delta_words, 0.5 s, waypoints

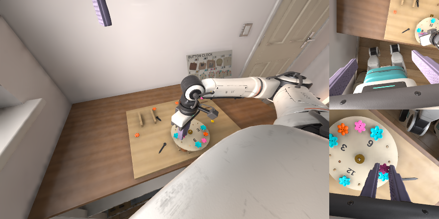R 85 445 287, 0 100 0, -68 0 -73, 22. L -139 11 152, 0 100 0, 80 0 60, 128. Base. Camera 541, 0 70 72, 100 0 0

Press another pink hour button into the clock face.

R left 3 down 13 near 15 ccw 3 close 8 L right 0 B500500500
